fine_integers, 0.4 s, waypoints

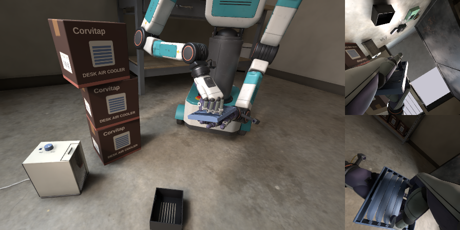R 368 -24 294, -4 1 -100, 71 70 -2, 49, tips 13 1 122, 14 94 121, 7 35 84, -9 31 76, -18 32 68. L 366 19 339, 46 -22 86, -62 61 49, 25, tips 55 -104 75, 27 -141 91, 2 -147 100, -18 -142 92, -40 -120 81. Camera 919 -44 575, -85 -19 -49, -24 97 5
36848,-2424,29422,-11928,-28629,128,4907,1318,75,12166,1444,9434,12107,651,3529,8354,-890,3058,7582,-1808,3190,6810,36610,1886,33853,4182,3625,8145,2497,5507,-10391,7484,2684,-14123,9105,167,-14653,9998,-1760,-14228,9191,-3955,-12022,8134

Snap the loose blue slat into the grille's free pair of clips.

36773,-2368,29984,-11922,-28637,63,4742,1538,266,12179,1518,9339,12125,651,3531,8457,-868,3033,7414,-1739,3175,6787,36619,1882,33754,4102,3729,8047,2594,5575,-10429,7412,2674,-14082,9179,405,-14931,9763,-1753,-14257,9183,-4039,-11899,8089
